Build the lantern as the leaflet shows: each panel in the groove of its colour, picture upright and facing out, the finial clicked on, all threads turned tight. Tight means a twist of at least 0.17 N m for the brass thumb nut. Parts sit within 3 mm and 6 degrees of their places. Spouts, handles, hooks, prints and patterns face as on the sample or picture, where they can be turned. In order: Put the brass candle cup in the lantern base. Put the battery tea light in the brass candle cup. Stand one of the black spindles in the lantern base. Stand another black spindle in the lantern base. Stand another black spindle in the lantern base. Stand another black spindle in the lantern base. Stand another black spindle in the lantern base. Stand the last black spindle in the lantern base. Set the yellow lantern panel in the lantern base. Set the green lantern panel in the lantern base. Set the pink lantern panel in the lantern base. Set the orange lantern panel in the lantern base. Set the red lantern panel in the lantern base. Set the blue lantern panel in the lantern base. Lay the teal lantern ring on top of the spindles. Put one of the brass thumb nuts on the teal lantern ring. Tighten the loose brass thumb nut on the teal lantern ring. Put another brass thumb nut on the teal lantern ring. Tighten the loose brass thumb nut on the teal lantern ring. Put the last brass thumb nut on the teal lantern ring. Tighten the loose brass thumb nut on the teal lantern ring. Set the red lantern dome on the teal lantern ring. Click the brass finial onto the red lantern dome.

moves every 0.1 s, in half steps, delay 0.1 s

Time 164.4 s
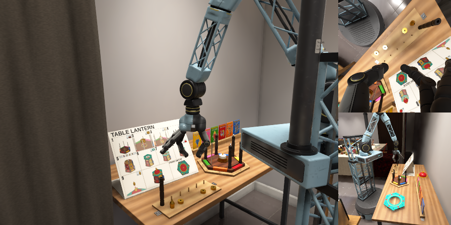C513 R518604490499600501401499512031t500471676i530625657m500526678r470625657e562432457

R407514424498488500500
R409514426498490500500
R412512430498490502500
R427510440500490502500
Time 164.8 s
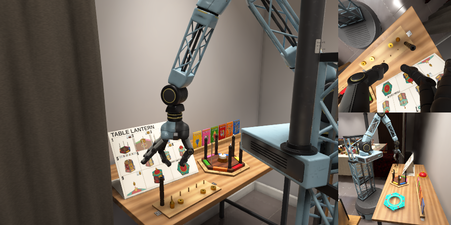C513 R500607475500600501400500505031t500471676i530625657m500526678r470625657e552437448

R445508457
R469504474500496500500
R487500490
R498500498
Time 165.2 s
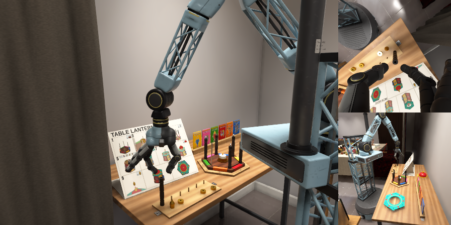C513 R488608465500600501400500500031t500471676i530625657m500526678r470625657e546442442

hold
hold
hold
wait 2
R500514500
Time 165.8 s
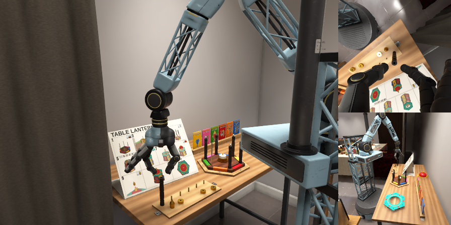C513 R487609465500600501400500500031t500471676i530625657m500526678r470625657e546442442

R500528502e479516503
R500538502498502500500e473522507
R500540502t500502500m500497500e473522507
R502538500500500502500t500505500m500494500
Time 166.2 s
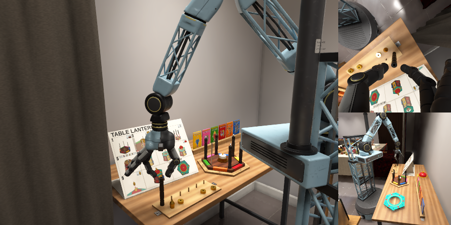C513 R487613465500600500400500500031t500471676i530625657m500526678r470625657e543444443

R502534500
R502520500t500505500m500494500
Rt500505500m500494500
Rt500505500m500494500
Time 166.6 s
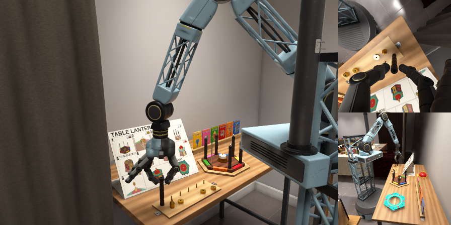C513 R487620465499600500400499500021t500476676i530625657m500520678r470625657e538448444

Rt500505500m500494500
R500500500t500502499m500496498
Rt500506497i500495504m500488495r500495504
Rt500511495i500493506m500481491r500493506
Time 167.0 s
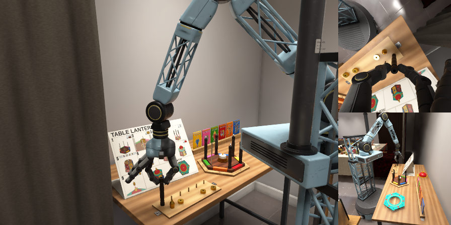C513 R487620465499600500400499500014t500479676i530625657m500517679r470625657e538448444

Rt500513495i500493506m500480491r500493506
Rt500513495i500492506m500480491r500492506
Ri500492506r500492506
Ri500492506r500492506
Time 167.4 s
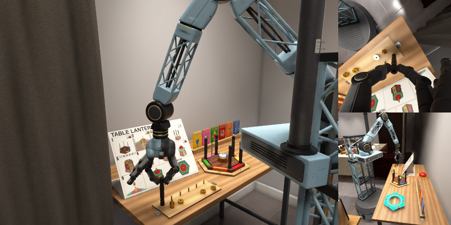C513 R487620465499600500400499500011t500480675i530617663m500515678r470617663e538448444

R500490500i500492505r500492505
R500476500i500492505r500492505
R500462500i500492505r500492505
R502456500i500492505r500492505
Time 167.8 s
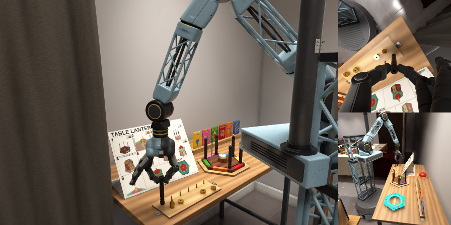C513 R487618465499600500400499500011t500480675i530607670m500515678r470607670e540447444

R507456507i500492504r500492504
R516456518
R532456536500498500500
R547456556500496500500i500496501r500496501
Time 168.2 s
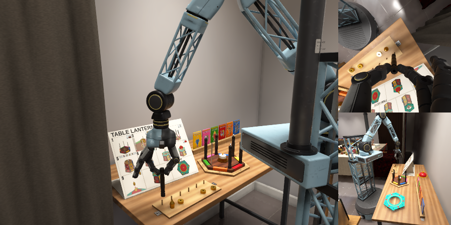C513 R489609466499600500400499500011t500480675i530598675m500515678r470598675e546441444

R561458574500496500500
R568462581500496500500
R572464584500494500500e555468541
R572466584500494500500e553472539
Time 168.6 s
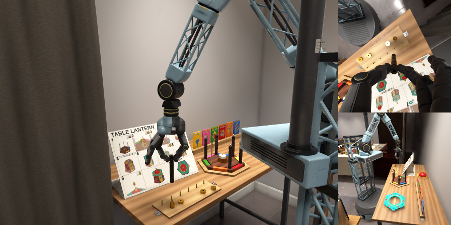C513 R499601480498600500400498497011t500480675i530594676m500515678r470594676e557434452

R572466586500494500500e554474537
R572466586500496500500e554476535
R572466586500496500500e554478533
R570466584500494500500e552482531
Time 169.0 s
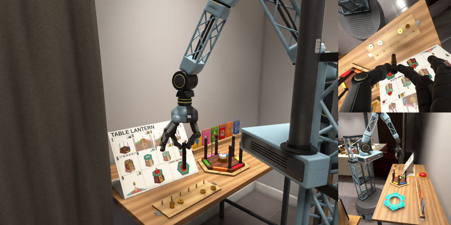C513 R514594496498600499400498493011t500480675i530594676m500515678r470594676e568429460

R572468584500494500500
R572468586500494500500
R572466586
R570466586502496500500
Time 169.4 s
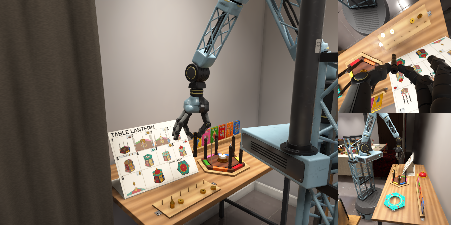C513 R528587513497600499401496489011t500480675i530594676m500515678r470594676e579425466

R570468584502496500500
R572468584500494500500
R570472582500494500500
R563478577
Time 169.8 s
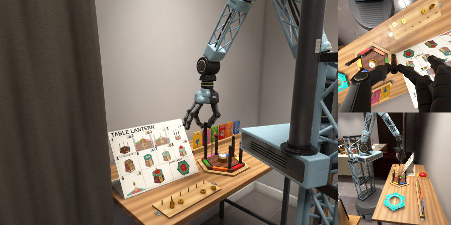C513 R542581530496600499401496486011t500480675i530594676m500515678r470594676e588423471

R549490561502496500500e506502517
R533504539e496506516
R518510518
R507506507
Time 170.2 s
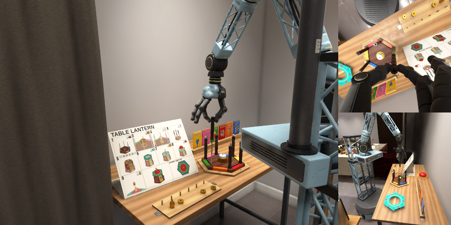C513 R552578543495600499402495483011t500480675i530594676m500515678r470594676e591423475

R502502502
hold
hold
hold
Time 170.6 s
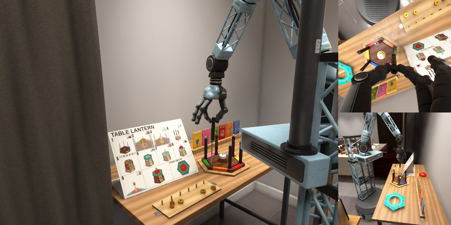C513 R553579544495600499402495483011t500480675i530594676m500515678r470594676e590423476

hold
hold
R500502500
R500504500
R498508500
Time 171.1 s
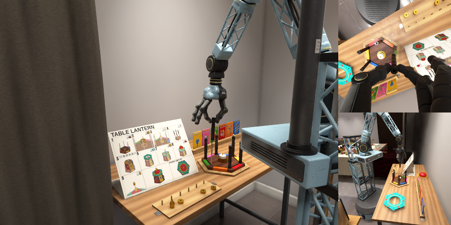C513 R553580544496600499402496483011t500480675i530594676m500515678r470594676e590423476

R498508500
R498508500
R498508500
R498508500
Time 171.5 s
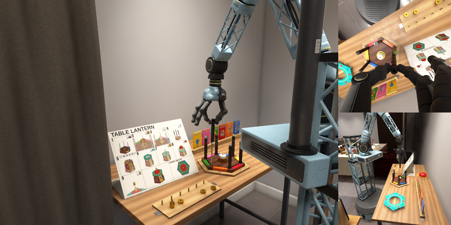C513 R552581544496600499402496483011t500480675i530594676m500515678r470594676e589424477

R498510502
R500508500
R500510500
R500508498
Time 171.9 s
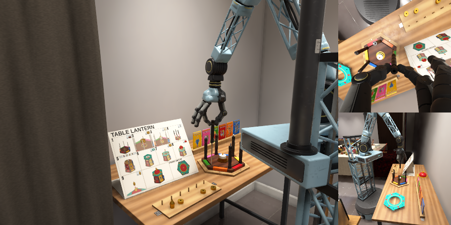C513 R552583544496600499402496483011t500480675i530594676m500515678r470594676e588425478

R500510500
R500506500
hold
R500500500
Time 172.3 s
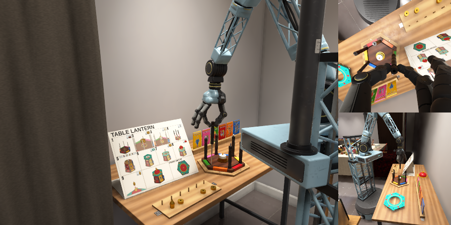C513 R552585544496600499402496483011t500480675i530594676m500515678r470594676e587425479

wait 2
R500516500
R500536500
R500562500
R498578500
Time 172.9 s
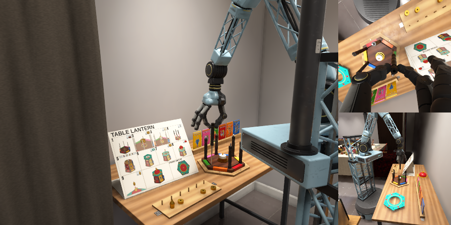C513 R552588544496600499402496483011t500480675i530594676m500515678r470594676e586427481

R498588500
R498588500
R500578500
R500564500e474536547
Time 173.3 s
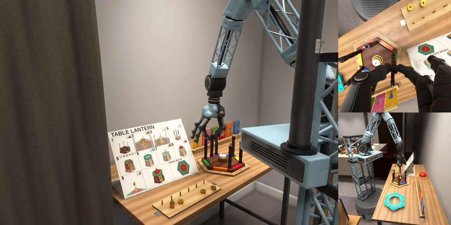C513 R552605544496600499402496483011t500480675i530594676m500515678r470594676e578434493

R500544500
R500528500
R500514500
hold
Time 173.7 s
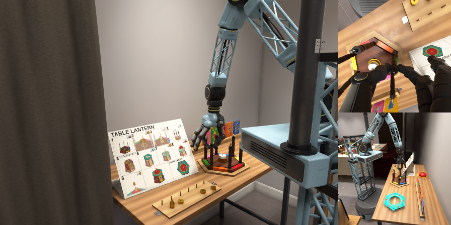C513 R551615544496600499402496483011t500480675i530594676m500515678r470594676e574440501

hold
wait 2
Rt500506498m500490497
R500502500t500501500m500499500
Rt500499500m500501500
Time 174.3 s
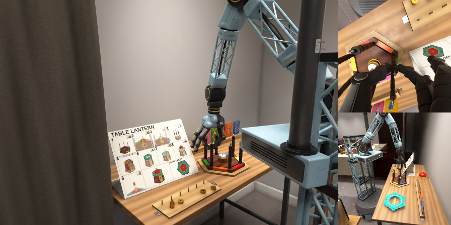C513 R551615544496600499402496483012t500480675i530594676m500516678r470594676e574441501

Rt500499500
Rt500499500m500500499
Rt500498500i500502499m500501500r500502499
Rt500495500i500506498m500506500r500506498
Rt500493500i500518491m500507500r500518491
Rt500495500i500520489r500518490
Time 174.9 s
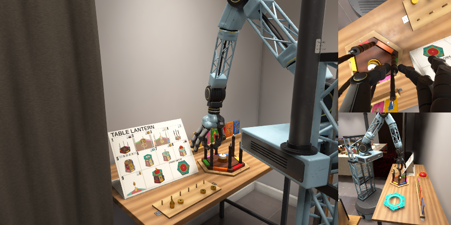C513 R551616544496600499402496483018t500477676i530596675m500519678r470596675e574441501

Rt500499500i500518488m500502500r500516490
R500498500i500514490r500515489
R500484500i500510492
R500468500r500508494
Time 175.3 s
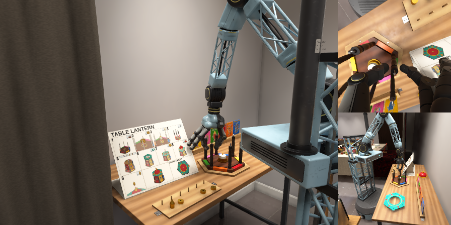C513 R551616544496600499402496483027t500473676i530618663m500524678r470616664e574441501

R502452500i500503497r500504497
R502448500i500502498m500499500r500502498
R500450502
R501454504498502500500t500503499i500499501m500495498r500499500
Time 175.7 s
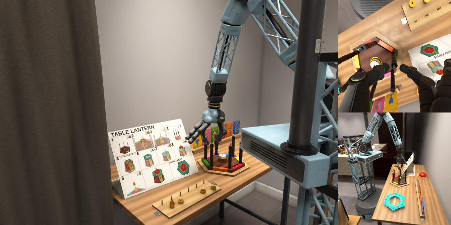C513 R552608544495600500402495483026t500474676i530624658m500523678r470624658e577436495

R506452519500508500500t500500501i500501500m500499500r500501499
R514450536500516500500t500500501
R520464561500526500500t500504499i500498502m500494498r500499502e503496494
R528486580500534500500t500501500i500499500m500500501r500500501
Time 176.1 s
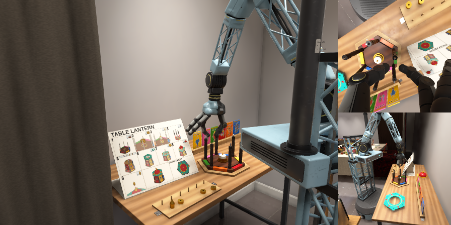C513 R553598548495600500401495488023t500475676i530625657m500521678r470625657e581432490

R526506598500542500500t500502499m500498500
R522516608502546500500t500506498i500499500m500493498r500498502
R510522610502550500500t500499500i500504497m500501500r500501499
R494524610502550500500t500500501i500503497
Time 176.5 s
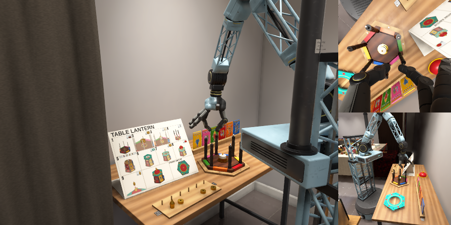C513 R557597566495600501401495515018t500477675i530619662m500518677r470624658e578436497

R478524608502550502500i500506494m500505502e449556552
R468522605504550502500r500503497
R457522599504548502500i500505496
R448522594504546502500
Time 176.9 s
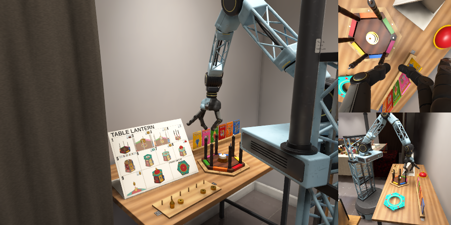C513 R554602588495600503413494549020t500477676i530619662m500520678r470622660e569447508

R447520584503542504500
R453516571503536504500i500504496
R463510550502526502500
R474506533502516502500e475530509
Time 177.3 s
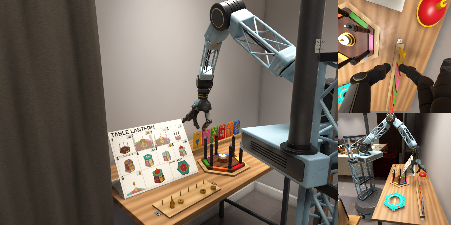C513 R544606605495600506431492572020t500477676i530622659m500520678r470622659e559460515

R486504516502508502500i500504496e486516502
R493502505e496506499
hold
hold
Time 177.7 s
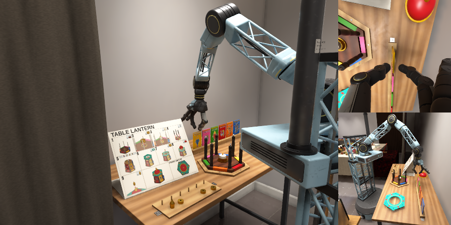C513 R540607609495600506437492577020t500477676i530621660m500520678r470622659e556464516

hold
hold
hold
R502510500
R504522501
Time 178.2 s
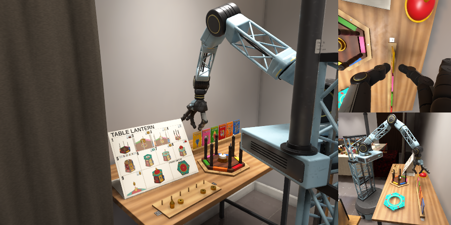C513 R540607609494600507437491577020t500477676i530621660m500520678r470622659e556464516

R502532500
R500534500
R500536500
R502536500t500502500i500503497m500498500r500502498
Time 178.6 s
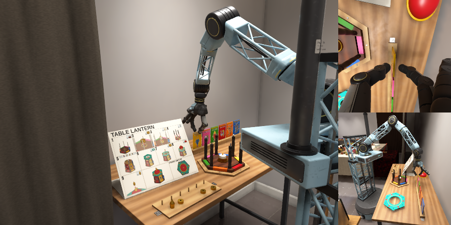C513 R541613609494600507437491577020t500477676i530621660m500520678r470622659e556467519

R502532500t500505500m500495500
R500526498t500505500
R500516500t500505500m500495500
R500506500t500505500m500495500
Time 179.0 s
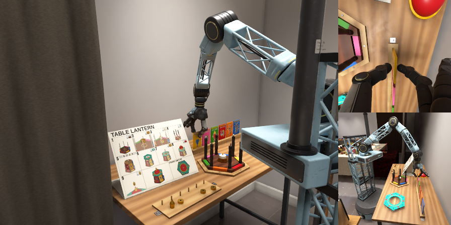C513 R541619609494600507437491577012t500481676i530620661m500516678r470621660e555470521

Rt500505500m500495500
Rt500505500m500495500
Rt500505500m500495500
R500500500t500501499m500499499
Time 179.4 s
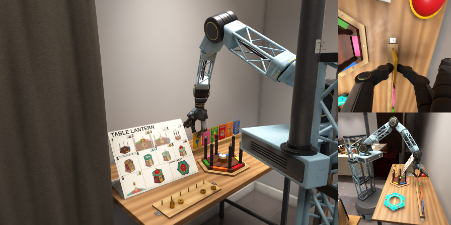C513 R541620609494600507437491577003t500486676i530620661m500512679r470621660e555471522

Rt500504498i500503497m500493497r500502498
Rt500508496i500499501m500487493r500498501
Rt500510495i500495504m500483492r500494505
Ri500493505m500485493r500493506
Ri500492506r500494504
